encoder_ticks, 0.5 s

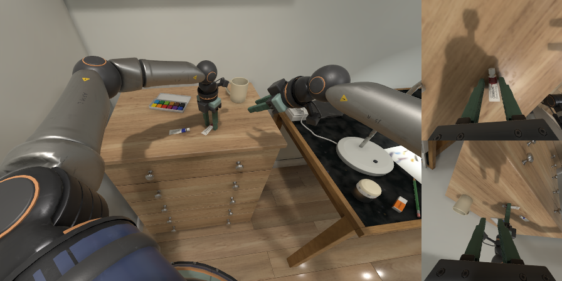R joints 99 -7 -98 56 -71 39 150, 554 223 162, 29 69 -66, -95 14 -26, 26. L joints 97 54 -110 76 -85 71 19, 534 381 15, 12 0 -99, -3 -100 -1, 31. Torso joints 318. Camera 104 50 480, 55 43 -71, 61 -79 0
3169,1968,929,2682,1240,2492,3759,26,3154,2659,795,2907,1083,2857,2267,31,318

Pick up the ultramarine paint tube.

3169,1968,928,2682,1240,2492,3760,26,3202,2760,833,2975,1111,2901,2077,38,318
